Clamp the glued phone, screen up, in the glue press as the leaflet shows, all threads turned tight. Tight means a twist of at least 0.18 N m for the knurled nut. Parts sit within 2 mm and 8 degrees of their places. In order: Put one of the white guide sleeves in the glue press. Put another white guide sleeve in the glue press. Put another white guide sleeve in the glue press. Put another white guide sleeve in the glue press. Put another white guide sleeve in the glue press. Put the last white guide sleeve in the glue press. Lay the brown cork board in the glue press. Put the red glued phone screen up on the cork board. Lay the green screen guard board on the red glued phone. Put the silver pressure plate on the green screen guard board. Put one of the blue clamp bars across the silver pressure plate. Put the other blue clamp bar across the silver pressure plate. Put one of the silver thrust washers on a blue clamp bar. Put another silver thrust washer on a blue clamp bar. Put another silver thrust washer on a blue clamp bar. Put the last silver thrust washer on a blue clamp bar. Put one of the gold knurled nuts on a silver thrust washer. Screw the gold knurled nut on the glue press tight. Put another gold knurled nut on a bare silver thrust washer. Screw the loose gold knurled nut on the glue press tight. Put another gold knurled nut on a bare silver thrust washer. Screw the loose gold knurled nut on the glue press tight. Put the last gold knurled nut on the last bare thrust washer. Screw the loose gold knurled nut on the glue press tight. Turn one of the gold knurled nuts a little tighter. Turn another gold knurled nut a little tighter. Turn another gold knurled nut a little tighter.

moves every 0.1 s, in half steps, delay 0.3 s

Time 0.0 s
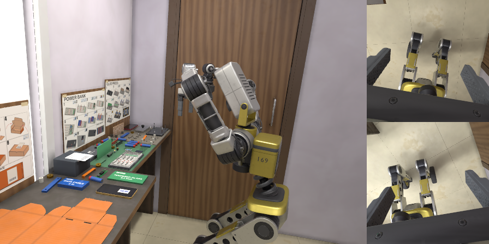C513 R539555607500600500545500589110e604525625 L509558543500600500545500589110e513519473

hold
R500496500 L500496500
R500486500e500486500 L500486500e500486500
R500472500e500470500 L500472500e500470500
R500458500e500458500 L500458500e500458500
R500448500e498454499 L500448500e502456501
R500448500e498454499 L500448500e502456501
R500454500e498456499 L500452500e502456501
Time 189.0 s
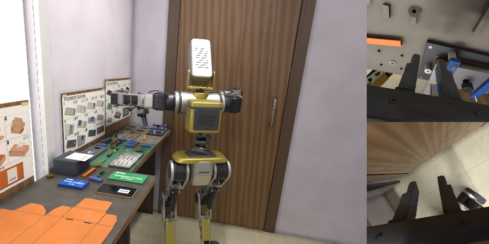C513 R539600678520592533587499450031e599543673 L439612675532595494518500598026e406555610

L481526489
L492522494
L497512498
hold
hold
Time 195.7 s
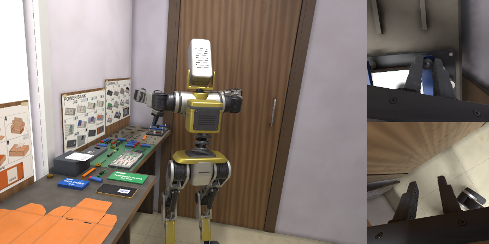C513 R539600678520592533587499450031e599543673 L451616713472595514546500589019e435552641

L500494500
L500482500
L501468491500498500500
L503458473499494497500
L508468445498488492500
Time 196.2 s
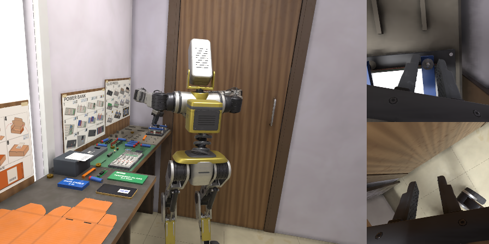C513 R539600678520592533587499450031e599543673 L451616713472595514546500589027e435552641

L512490417497480486500
L516510397494476484500
L517516389494474484500
L517518389494474484500
L517516389495474482500
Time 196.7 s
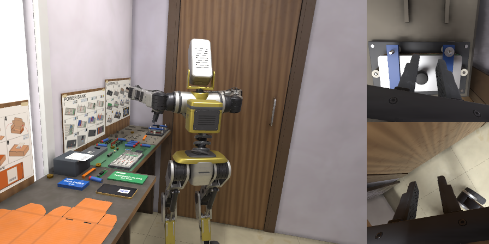C513 R539600678520592533587499450031e599543673 L453609699478597511536498593027e427548636

L519516390495476482500
L519516390495476482500
L516518400494476484500
L514522415494478487500e470508448
L510526439497484491500e481508463
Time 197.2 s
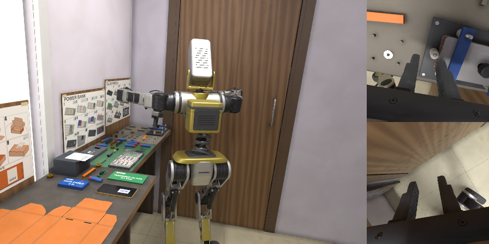C513 R539600678520592533587499450031e599543673 L458613670491600503514498599027e412550621

L505528467e492508483
L503524488
L501512498498500499500
L500502500
hold
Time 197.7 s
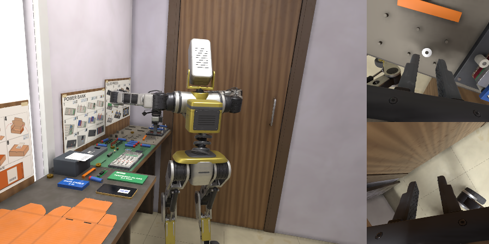C513 R539600678520592533587499450031e599542673 L460620654499600500500500600027e405553609

hold
L500510500
L498522499
L498530499
L498530499
L500524500
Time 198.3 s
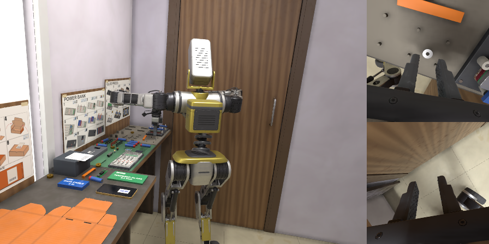C513 R539600678520592533587499450031e599542673 L461621654500600500500500600027e405554609

L500518500
L500510500
hold
hold
L500500500500500500483
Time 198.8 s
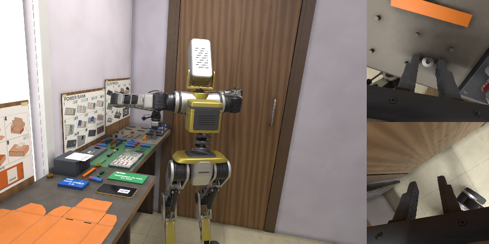C513 R539600678520592533587499450031e599542673 L460628654500600500500500600027e406557609

hold
hold
hold
L500498500
L500488500
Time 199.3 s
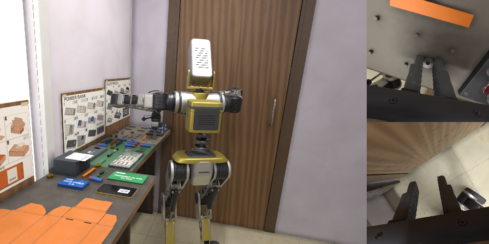C513 R539600678520592533587499450031e599542673 L460628653500600500500500600017e406557609

L499472502
L503448507
L505428518
L512428544500504500500
L515440570500506500500
L521464591500506500500
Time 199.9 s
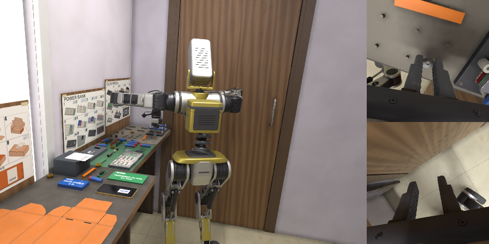C513 R539600678520592533587499450031e599542673 L461620654500600500500500600017e405555609

L524486600500506500500e549490571
L525498603500506500500e556492571
L524500605503506499500
L524502605503506499500
L523502602502508501500
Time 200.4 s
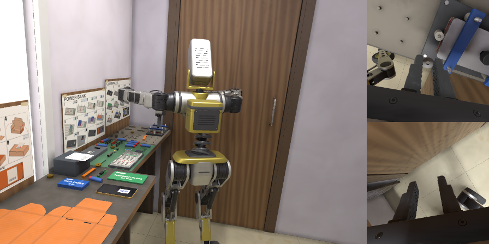C513 R539600678520592533587499450031e599543673 L465609676500600499505501600017e414550623

L522502597
L519502587502506501500
L512506561
L507510533
L503510514
